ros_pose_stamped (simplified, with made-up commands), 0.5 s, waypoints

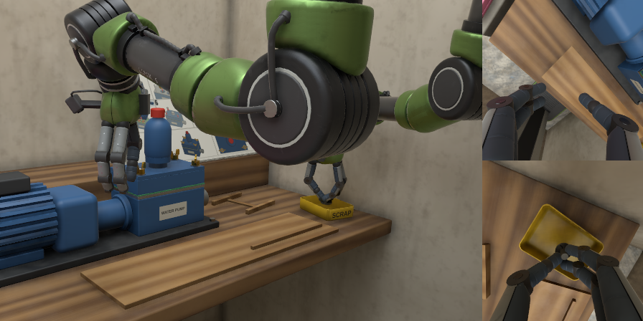R 504 -376 50, 0 -12 -99, -90 -44 5, 0, tips 0 -9 145, 12 12 147, -12 3 144. L 469 200 186, 0 0 -100, 65 -76 0, 50, tips 0 34 146, 12 -33 147, -12 -33 147. Base. Camera -200 574 375, 71 -67 -21, -68 -73 3
right_pose: {position: {x: 0.5038, y: -0.3761, z: 0.0498}, orientation: {x: 0.847, y: -0.528, z: 0.035, w: 0.051}}
right_gripper: {position: 0.0000}
right_thumb: {thumb_x: 0.0000, thumb_y: -0.0086, thumb_z: 0.1445}
right_index: {index_x: 0.0115, index_y: 0.0124, index_z: 0.1468}
right_middle: {middle_x: -0.0115, middle_y: 0.0029, middle_z: 0.1440}
left_pose: {position: {x: 0.4685, y: 0.2000, z: 0.1863}, orientation: {x: 0.938, y: 0.347, z: 0.002, w: 0.001}}
left_gripper: {position: 0.0497}
left_thumb: {thumb_x: 0.0000, thumb_y: 0.0337, thumb_z: 0.1459}
left_index: {index_x: 0.0115, index_y: -0.0331, index_z: 0.1468}
left_middle: {middle_x: -0.0115, middle_y: -0.0331, middle_z: 0.1469}
base: {forward: 0.0000, left: 0.0000, turn_left: 0.000}

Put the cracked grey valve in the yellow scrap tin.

right_pose: {position: {x: 0.5050, y: -0.3756, z: 0.0270}, orientation: {x: 0.847, y: -0.528, z: 0.034, w: 0.051}}
right_thumb: {thumb_x: 0.0000, thumb_y: -0.0036, thumb_z: 0.1425}
right_index: {index_x: 0.0115, index_y: 0.0019, index_z: 0.1428}
right_middle: {middle_x: -0.0115, middle_y: 0.0023, middle_z: 0.1435}
left_pose: {position: {x: 0.4688, y: 0.1998, z: 0.1863}, orientation: {x: 0.938, y: 0.347, z: 0.002, w: 0.001}}
left_gripper: {position: 0.0491}
left_thumb: {thumb_x: 0.0000, thumb_y: 0.0336, thumb_z: 0.1460}
left_middle: {middle_x: -0.0115, middle_y: -0.0336, middle_z: 0.1465}
